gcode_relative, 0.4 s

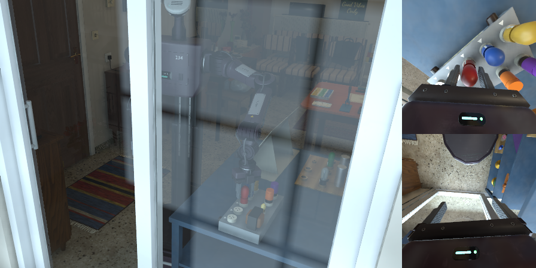R 373 -42 127, 0 0 -100, 0 100 0, 110. L 505 467 97, 0 0 -100, -56 83 0, 44. Base. Camera 1858 671 961, -88 -26 -40, -30 95 3

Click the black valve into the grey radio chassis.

T2 G91 G1 X-4.1 Y3.9 Z63.6
